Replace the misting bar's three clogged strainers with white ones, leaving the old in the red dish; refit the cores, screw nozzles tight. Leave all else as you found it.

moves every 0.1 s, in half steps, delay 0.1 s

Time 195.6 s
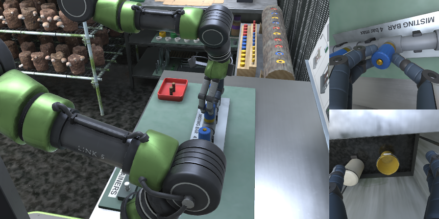C536 R491632325500600500598500479126t500425646i512574647m488574647e429546345 L528626429483595475550530581020t500520644i512482646m488482646e446554454

L498496500498548500500
L496496501498540500500t500475489i500524489
L493496503498530500500
Lt500477490i500526488
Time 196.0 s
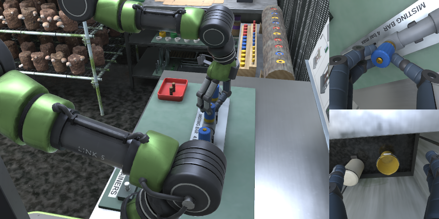C536 R491632325500600500598500479126t500425646i512574647m488574647e429546345 L529625428476595482575530558019t500518643i512480647m488484646e446553454

L491496505498510502500
hold
hold
hold
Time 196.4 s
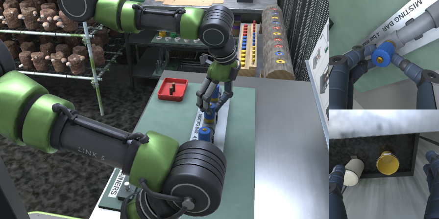C536 R491632325500600500598500479126t500425646i512574647m488574647e429547345 L529625428475595484579530553019t500518643i512480647m488485646e446554454

L495496503500500500500
hold
hold
hold
L493498507496504501500t500486495i500517494m500511496
